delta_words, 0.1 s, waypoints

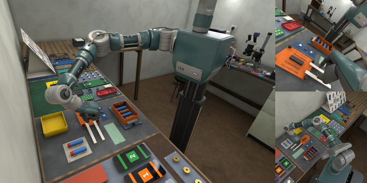R -178 530 585, 1 100 8, 85 -6 53, 5, tips 15 32 124, 16 59 125, 6 44 74, -10 40 66, -21 39 59. Base. Camera 591, 4 52 85, 100 -8 0

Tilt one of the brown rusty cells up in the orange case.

R right 54 up 11 away 42 tipaway 0 close 1t500501501i499502501m499500500r500500501l500500500 B500500500
